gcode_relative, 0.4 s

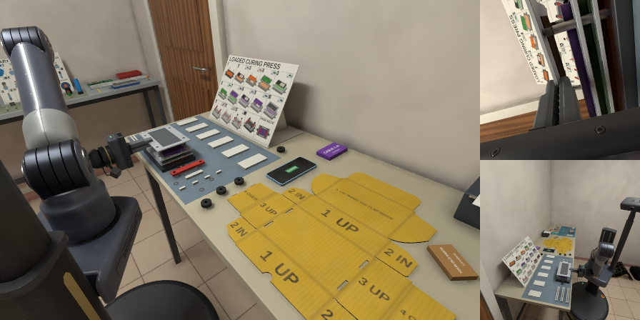R 329 -127 77, 51 -86 0, 0 0 -100, 3. Base. Camera -473 -384 445, 86 -5 -51, -10 -99 -7

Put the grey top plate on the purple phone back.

G91 G1 X-0.2 Y-0.6 Z-13.7 A0.0 B0.0 C0.0 S0.5
